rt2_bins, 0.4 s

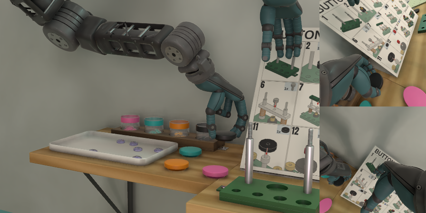R 443 -293 251, 0 0 -100, 95 30 0, 96, tips 15 -12 123, 21 106 124, 4 106 125, -13 107 122. L 443 -172 72, -1 1 -100, -96 28 1, 44, tips 15 -13 125, 24 -72 126, 5 -72 125, -10 -40 60. Camera -366 -847 312, 66 73 -17, 74 -67 0

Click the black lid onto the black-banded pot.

0 128 128 128 128 128 128 0 128 128 128 128 128 128 128 128 128 128 128 128 144 153 145 128 128 102 179 128 130 129 128 127 128 128 127 128 128 127 127
